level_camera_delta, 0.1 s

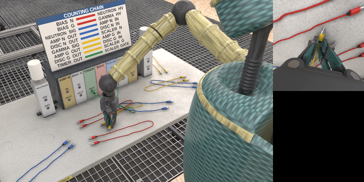R -154 941 1025, -1 100 -7, -97 0 23, 12. Camera 961, -2 59 81, 100 3 0

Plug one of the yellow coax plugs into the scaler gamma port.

R500502500499500500494
